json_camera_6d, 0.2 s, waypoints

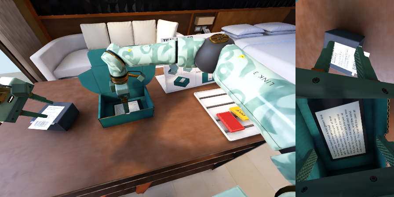R -108 11 512, -1 69 72, 28 69 -67, 110. L -358 35 376, 11 33 94, -13 94 -32, 38. Base. Head -16 46. Camera 453, 0 -70 -72
{"right": {"position": [-0.108, 0.011, 0.512], "rotation": [0.961, -0.191, 0.200, 0.276, 0.693, -0.666], "gripper": 0.110}, "left": {"position": [-0.358, 0.035, 0.376], "rotation": [0.985, 0.092, -0.145, -0.135, 0.938, -0.319], "gripper": 0.038}, "base": [0.000, 0.000, 0.000], "head": [-0.278, 0.800]}

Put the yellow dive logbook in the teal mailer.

{"right": {"position": [-0.088, -0.017, 0.483], "rotation": [0.961, -0.193, 0.199, 0.277, 0.690, -0.669], "gripper": 0.110}, "left": {"position": [-0.357, 0.035, 0.375], "rotation": [0.985, 0.093, -0.144, -0.135, 0.938, -0.319], "gripper": 0.038}, "base": [0.000, 0.000, 0.000], "head": [-0.278, 0.800]}
